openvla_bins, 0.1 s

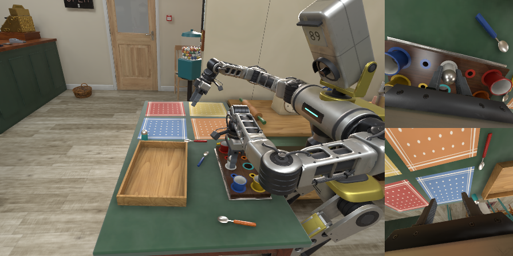R 3 -138 1092, -51 79 35, 11 46 -88, 60. L 154 135 828, -4 89 46, -8 -46 88, 30. Base. Camera 543, 4 -89 -46

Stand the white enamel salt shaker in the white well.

128 128 128 128 128 128 139 128 128 128 128 128 128 115 128 128 128
